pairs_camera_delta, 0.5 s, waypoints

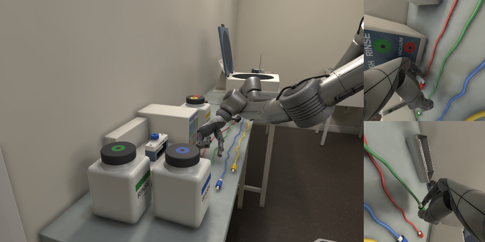R 291 -69 1379, 22 51 83, -94 -11 31, 4, tips 16 36 133, 18 63 134, 7 48 67, -11 47 60. L 105 128 913, -4 92 -38, 91 -12 -40, 43, tips 12 -10 134, 16 -91 135, 7 -47 80, -11 -43 72. Base. Camera 452, 0 -94 -33

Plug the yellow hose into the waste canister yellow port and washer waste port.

R: position x=+38 y=+16 z=-28 rotation rx=-0.5 ry=+5.3 rz=+2.1 grip=-4 thumb thumb_x=+0 thumb_y=+19 thumb_z=-7 index index_x=+2 index_y=-17 index_z=-7 middle middle_x=+0 middle_y=+1 middle_z=-1 ring ring_x=+0 ring_y=+0 ring_z=-1 | L: position x=+1 y=+8 z=-38 rotation rx=+0.0 ry=+0.0 rz=-0.2 grip=-1 thumb thumb_x=+0 thumb_y=+0 thumb_z=+0 index index_x=+0 index_y=-1 index_z=+0 middle middle_x=+0 middle_y=+0 middle_z=+0 ring ring_x=+0 ring_y=+0 ring_z=+0 | base forward=+0 left=+0 turn_left=+0.0
